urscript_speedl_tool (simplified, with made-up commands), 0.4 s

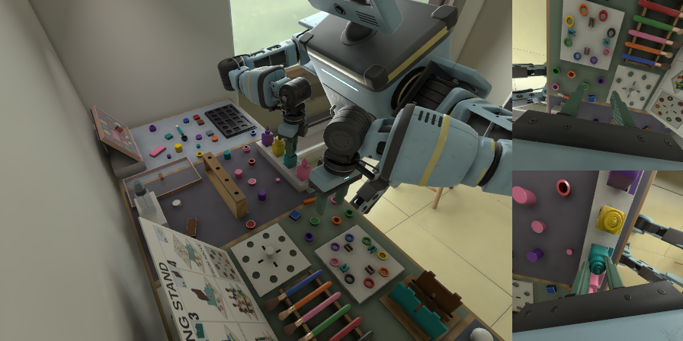R 99 572 706, 0 100 0, 51 0 86, 26. L 156 494 408, 0 100 0, -85 0 -52, 48. Base. Camera 666, -2 68 73, 100 3 0

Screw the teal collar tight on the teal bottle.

right: speedl(in_tool([0.000, -0.001, 0.000, 0.00, 0.00, -0.01]), a=5)
right: rq_move(157)
left: speedl(in_tool([0.000, 0.000, 0.000, 0.00, 0.00, 0.00]), a=5)
left: rq_move(143)
set_base([0.000, 0.000, 0.000])
